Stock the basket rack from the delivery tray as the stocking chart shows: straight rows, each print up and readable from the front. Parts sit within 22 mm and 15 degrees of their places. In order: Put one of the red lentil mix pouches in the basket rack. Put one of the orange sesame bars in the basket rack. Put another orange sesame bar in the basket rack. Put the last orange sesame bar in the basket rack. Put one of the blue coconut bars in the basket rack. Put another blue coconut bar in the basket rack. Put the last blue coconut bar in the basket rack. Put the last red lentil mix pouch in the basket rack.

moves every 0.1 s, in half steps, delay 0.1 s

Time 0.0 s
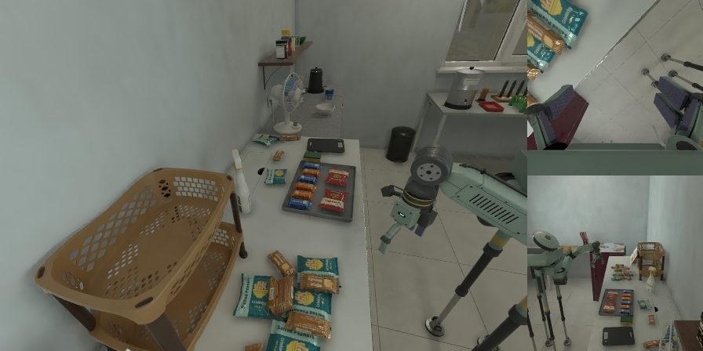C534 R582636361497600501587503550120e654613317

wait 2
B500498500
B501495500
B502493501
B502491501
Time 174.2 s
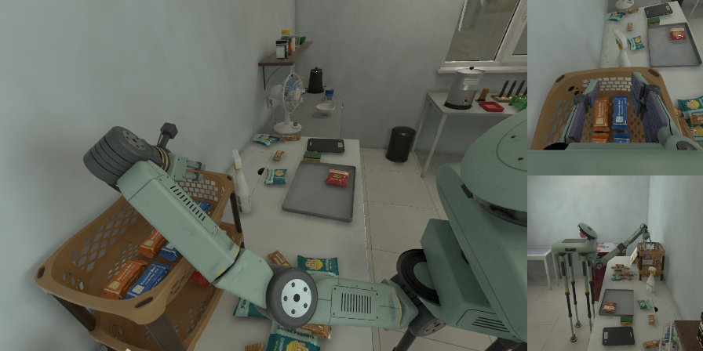C534 R446581382509561579596516476054e501606310

R551498600499474487540
R552504603499474487540
R550508602500474488500
R549510598500474488500
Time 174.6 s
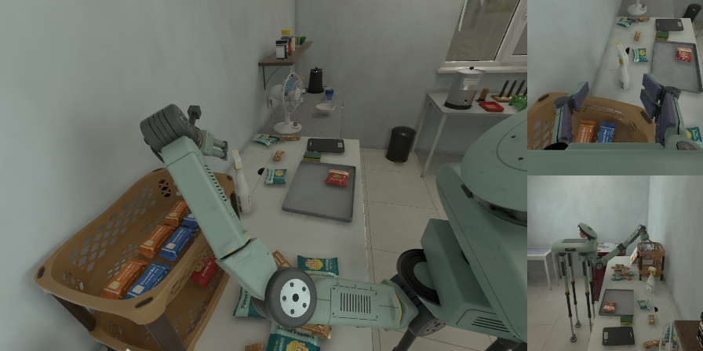C534 R456580403501562579599507493088e501607311

R540510582500478490500
R524506550501488494500
R508502518
hold
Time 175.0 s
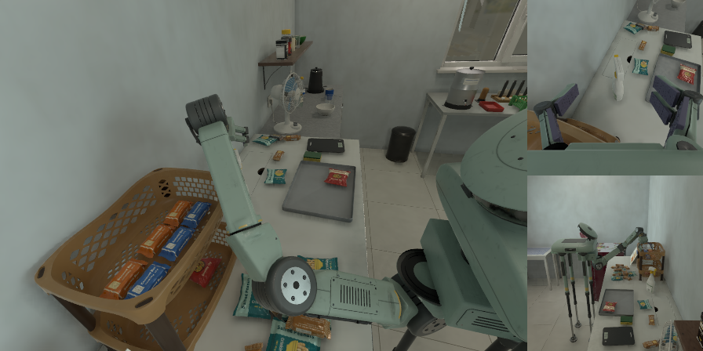C534 R464581419494562578600500507110e501605314

hold
hold
hold
R500502500
hold
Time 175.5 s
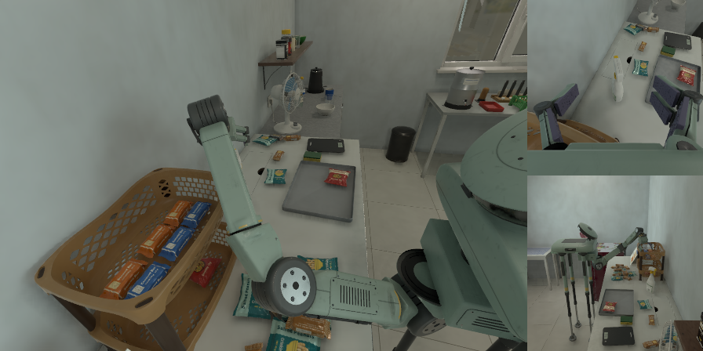C534 R464581419494562578600500507110e501605314

R498502500
hold
hold
hold
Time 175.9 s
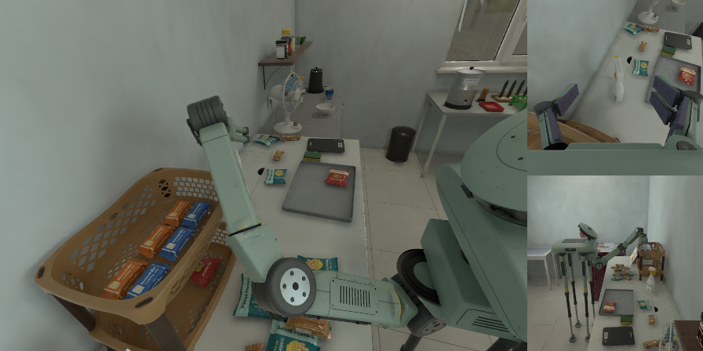C534 R464582419494562578600500507110e501605313

B496499500
B486495500
B471490500
R508496502500498500500 B458485500
B448482500
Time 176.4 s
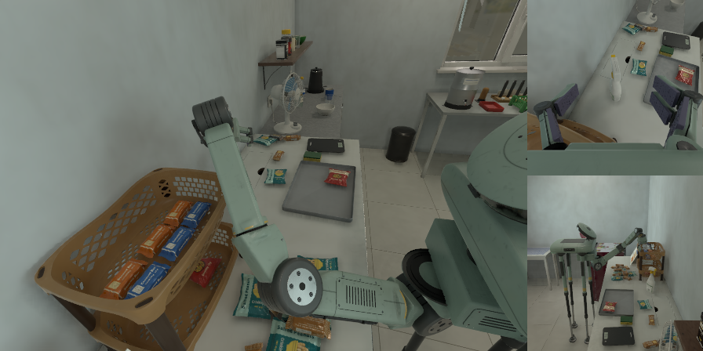C534 R469582419494562579600500507110e506605314

B443480500
B446481500
B453484500
B464488500
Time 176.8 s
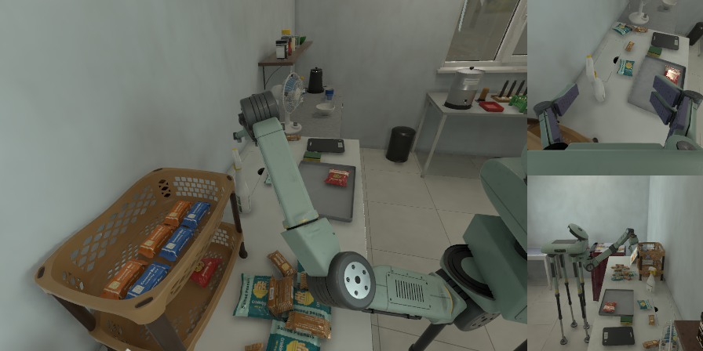C534 R494582421493562578600500508110e530605315

B479493500
hold
hold
hold
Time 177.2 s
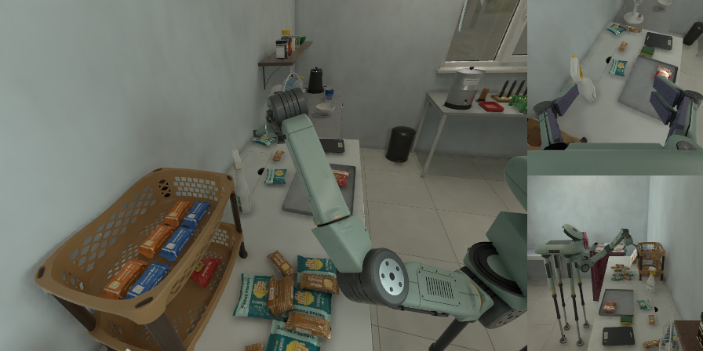C534 R505581422493562578600500508110e541605316

hold
hold
hold
hold
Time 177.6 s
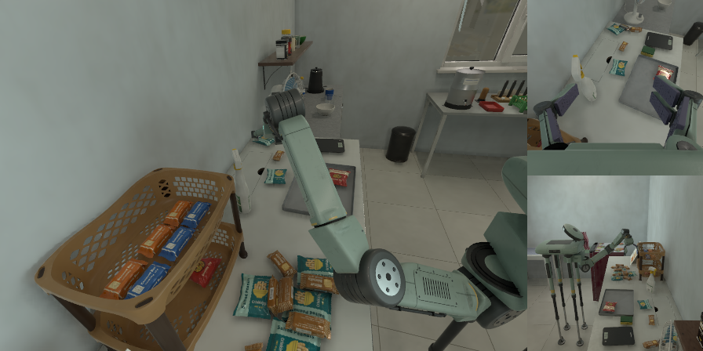C534 R504582422493562578600500508110e540605316

R501502504
R508512522500502500500
R519534557498508500500
R539560598496514499500e490510549
